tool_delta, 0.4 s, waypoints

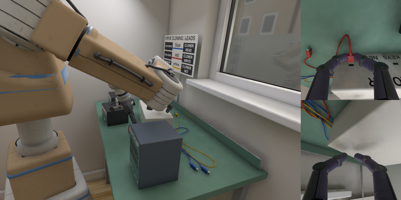R 83 320 785, 35 79 50, -82 0 57, 14, tips 0 -15 146, 0 15 146. L -57 397 763, 36 93 6, -18 0 98, 9, tips 0 13 145, 0 -13 146. Base. Camera 446, 1 33 95, 100 -4 0

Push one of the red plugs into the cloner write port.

R512500514500500500489t500506500i500494500 L490500504500498499491t500476487i500535478 B500500500
